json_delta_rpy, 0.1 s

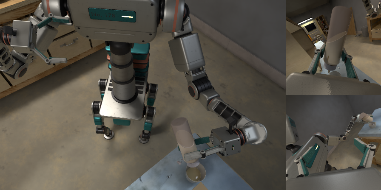R 368 -108 358, -20 97 -14, 90 12 -41, 144. L 655 352 151, 36 -93 -5, -75 -25 -61, 57. Camera 952 225 885, -58 -6 -81, -11 99 1

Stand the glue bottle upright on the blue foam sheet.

{"left": {"position": {"x": -3.8, "y": -1.1, "z": 0.6}, "rotation": {"roll": 1.4, "pitch": -3.8, "yaw": -0.2}, "grip": 0.38}}
